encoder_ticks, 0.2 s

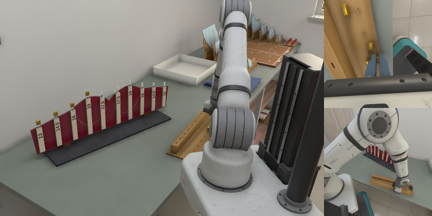R joints 111 46 109 0 25 -155, -124 -469 28, 0 0 -100, -68 73 0, 6. Torso joints 532. Base. Camera 461 682 768, -25 -85 -46, -97 26 4
3316,2574,3290,2051,2327,288,6,532,0,0,2048

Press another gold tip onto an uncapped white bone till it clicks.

3315,2537,3296,2051,2357,290,0,532,0,0,2048
